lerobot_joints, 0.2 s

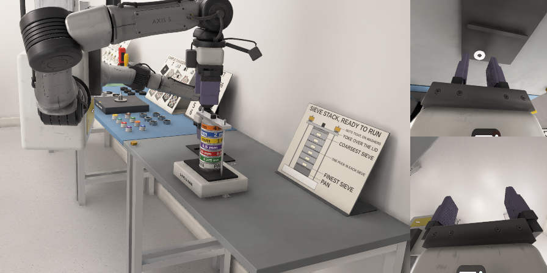R joints -1 122 18 100 125 -98 18, 386 -470 483, 0 0 -100, 0 -100 0, 94. L joints 69 63 -86 61 89 -72 -73, 530 603 46, 0 0 -100, -94 -34 0, 36. Torso joints 350. Base. Camera 245 -1536 721, 13 95 -30, 99 -12 5
{"right_j1.pos": -1.2, "right_j2.pos": 122.2, "right_j3.pos": 17.5, "right_j4.pos": 100.4, "right_j5.pos": 124.8, "right_j6.pos": -97.8, "right_j7.pos": 18.3, "right_grip.pos": 100, "left_j1.pos": 68.9, "left_j2.pos": 63.5, "left_j3.pos": -86.4, "left_j4.pos": 60.7, "left_j5.pos": 89.3, "left_j6.pos": -72.1, "left_j7.pos": -73.4, "left_grip.pos": 38, "t1.pos": 349.7, "forward.pos": 0.0, "left.pos": 0.0, "turn_left.pos": 0.0}

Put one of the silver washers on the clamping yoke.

{"right_j1.pos": -1.2, "right_j2.pos": 122.2, "right_j3.pos": 17.5, "right_j4.pos": 100.5, "right_j5.pos": 124.8, "right_j6.pos": -97.8, "right_j7.pos": 18.3, "right_grip.pos": 100, "left_j1.pos": 66.8, "left_j2.pos": 62.3, "left_j3.pos": -86.2, "left_j4.pos": 58.9, "left_j5.pos": 89.5, "left_j6.pos": -70.0, "left_j7.pos": -73.6, "left_grip.pos": 38, "t1.pos": 349.7, "forward.pos": 0.0, "left.pos": 0.0, "turn_left.pos": 0.0}
